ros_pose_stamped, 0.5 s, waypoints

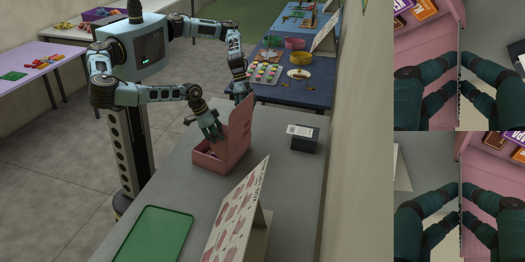R 542 -131 195, 41 19 -89, -41 91 0, 0, tips 19 -5 131, 19 7 131, -19 7 130, -19 -5 130. L 543 130 194, 41 -20 -89, 42 91 -1, 0, tips 19 6 131, 19 -7 131, -19 -7 130, -19 6 130. Base. Camera 1048 -997 919, -47 68 -57, 83 56 -3
right_pose: {position: {x: 0.5417, y: -0.1307, z: 0.1950}, orientation: {x: -0.205, y: 0.950, z: 0.051, w: 0.228}}
right_gripper: {position: 0.0000}
right_thumb: {thumb_x: 0.0187, thumb_y: -0.0053, thumb_z: 0.1308}
right_index: {index_x: 0.0186, index_y: 0.0073, index_z: 0.1305}
right_middle: {middle_x: -0.0186, middle_y: 0.0075, middle_z: 0.1302}
right_ring: {ring_x: -0.0186, ring_y: -0.0052, ring_z: 0.1300}
left_pose: {position: {x: 0.5430, y: 0.1296, z: 0.1939}, orientation: {x: 0.209, y: 0.949, z: -0.054, w: 0.228}}
left_gripper: {position: 0.0000}
left_thumb: {thumb_x: 0.0187, thumb_y: 0.0057, thumb_z: 0.1311}
left_index: {index_x: 0.0186, index_y: -0.0067, index_z: 0.1311}
left_middle: {middle_x: -0.0186, middle_y: -0.0071, middle_z: 0.1304}
left_ring: {ring_x: -0.0186, ring_y: 0.0056, ring_z: 0.1301}
base: {forward: 0.0000, left: 0.0000, turn_left: 0.000}

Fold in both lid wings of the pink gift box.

right_pose: {position: {x: 0.5335, y: -0.1139, z: 0.1934}, orientation: {x: 0.007, y: 0.966, z: 0.001, w: 0.260}}
right_thumb: {thumb_x: 0.0186, thumb_y: 0.0169, thumb_z: 0.1173}
right_index: {index_x: 0.0186, index_y: -0.0222, index_z: 0.1108}
right_middle: {middle_x: -0.0186, middle_y: -0.0216, middle_z: 0.1107}
right_ring: {ring_x: -0.0186, ring_y: 0.0220, ring_z: 0.1115}
left_pose: {position: {x: 0.5350, y: 0.1127, z: 0.1913}, orientation: {x: -0.003, y: 0.966, z: -0.001, w: 0.258}}
left_gripper: {position: 0.0003}
left_thumb: {thumb_x: 0.0187, thumb_y: -0.0177, thumb_z: 0.1175}
left_index: {index_x: 0.0186, index_y: 0.0254, index_z: 0.1093}
left_middle: {middle_x: -0.0186, middle_y: 0.0222, middle_z: 0.1106}
left_ring: {ring_x: -0.0186, ring_y: -0.0215, ring_z: 0.1122}
